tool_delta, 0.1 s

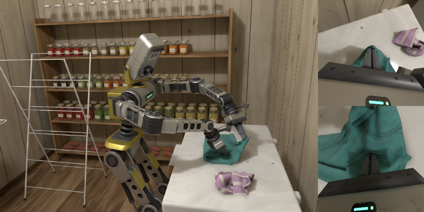R 312 662 1272, 53 82 22, 16 16 -97, 5. L 401 572 1258, 34 78 -53, -78 -8 -61, 2. Base. Camera 1535, -1 30 95, 100 4 0

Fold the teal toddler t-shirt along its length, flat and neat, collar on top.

R500499500500500500499 L500500500500500500498 B500500500
